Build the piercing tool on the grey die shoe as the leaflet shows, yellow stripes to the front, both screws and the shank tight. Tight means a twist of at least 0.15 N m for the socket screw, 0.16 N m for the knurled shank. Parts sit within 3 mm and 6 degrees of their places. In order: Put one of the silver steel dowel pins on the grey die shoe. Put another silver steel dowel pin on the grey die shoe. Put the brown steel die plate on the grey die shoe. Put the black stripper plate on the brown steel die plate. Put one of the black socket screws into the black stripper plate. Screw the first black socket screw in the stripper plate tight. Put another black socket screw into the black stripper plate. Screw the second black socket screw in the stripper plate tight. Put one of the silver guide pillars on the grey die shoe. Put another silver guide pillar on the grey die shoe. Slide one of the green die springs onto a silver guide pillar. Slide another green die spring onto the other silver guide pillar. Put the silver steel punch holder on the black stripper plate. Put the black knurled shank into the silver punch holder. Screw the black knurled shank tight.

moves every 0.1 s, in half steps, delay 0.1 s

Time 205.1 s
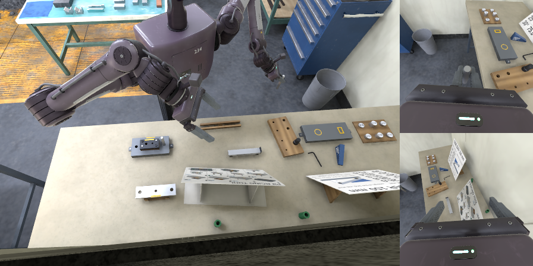C561 R515628330573565480480494402110e399617335 L627721463577563493491500400015e561621524

L495494514
L498498504
hold
hold
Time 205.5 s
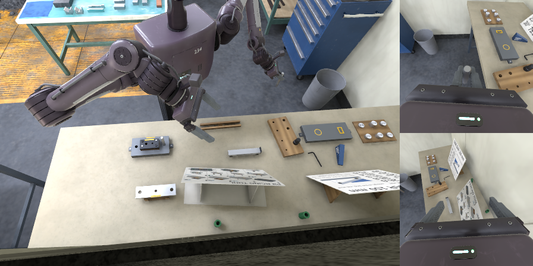C561 R515629329573566480480494402110e399617335 L627720464577563493491500400015e560620525

hold
B500498495
B499496487
B498493477
B497489468
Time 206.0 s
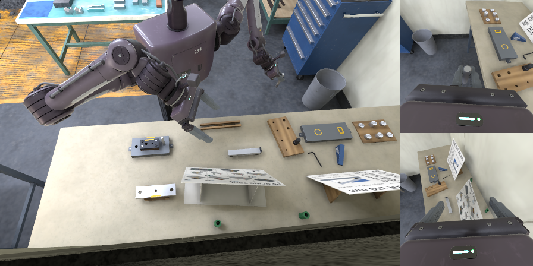C561 R510629328572566478476493403110e393617338 L627720458577564490488500401015e561620521

B496486459
B495484452
L494496502 B494482445
B494479438
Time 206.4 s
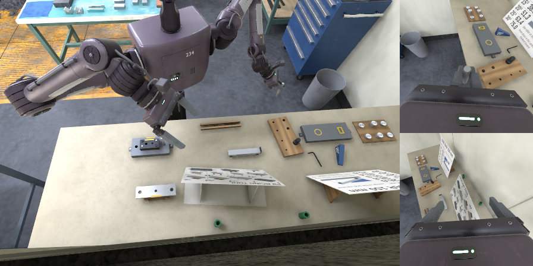C561 R489629322569566469464494407110e372617349 L621720438575563481476500403015e565620506

B493478432
B492477427
B492475424
B492474422
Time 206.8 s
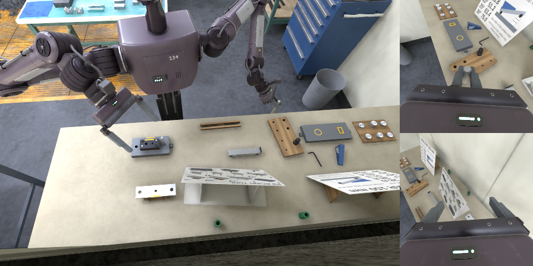C561 R454629319561566455445494417110e344617371 L608720404569564466456500410015e566620482

B492474421
B491474420
B491474421
B492475423
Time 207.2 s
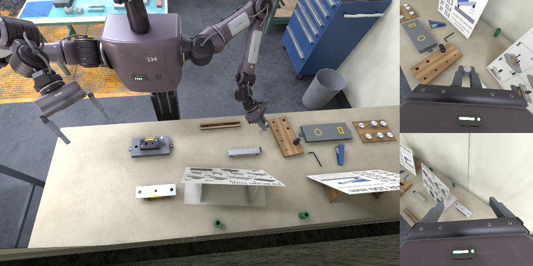C561 R408629327546566440425494435110e319617402 L579720366557564448433500426015e562620455

B492477426
B493478430
B493479436
B494481442
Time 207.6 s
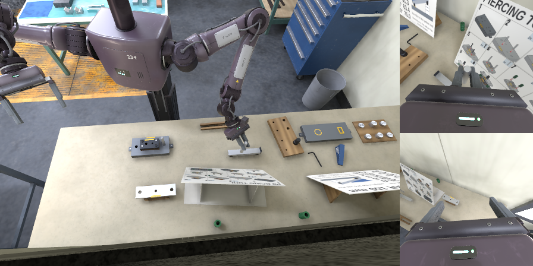C561 R375629341533565432412494452110e304617434 L550720343545563437419500442015e553620434

B495483449
B496486457
B497488465
B498491474
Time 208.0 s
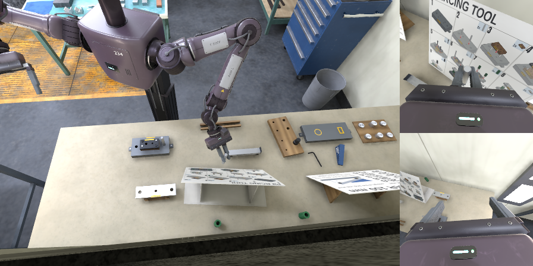C561 R357629353524565428407494464110e298617455 L531720333537563432412500453015e544620421

B499495483
B499498492
hold
hold
